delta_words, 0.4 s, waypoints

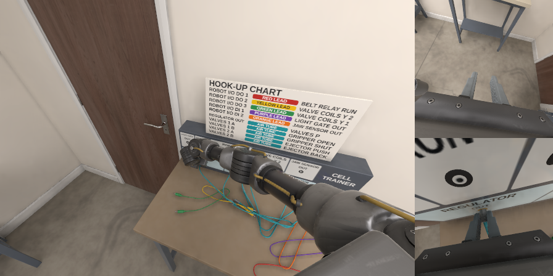R -34 701 629, 21 81 55, 93 0 -36, 15. L -625 585 -254, -63 73 25, 37 0 93, 30. Base. Head -21 40. Camera 1627, 0 64 77, 100 0 0

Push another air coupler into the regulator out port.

R right 0 tipaway 0 open 15 L right 0 B500500500
